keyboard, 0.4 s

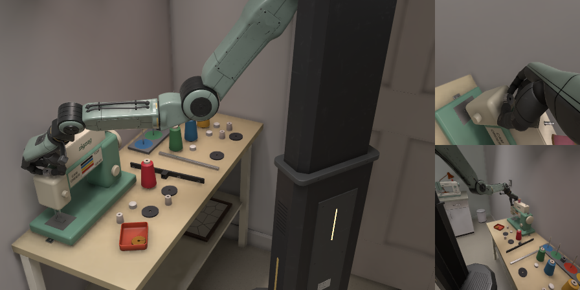R -503 878 1224, 3 95 31, -100 0 8, 11, tips 22 35 129, 23 78 131, 8 53 90, -13 48 80. Base. Camera 1102, 0 54 84, 100 0 0

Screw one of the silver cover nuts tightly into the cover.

> x11 thumb 1 12 -3 index 2 -10 -3 middle 0 0 -6 ring 0 0 -6
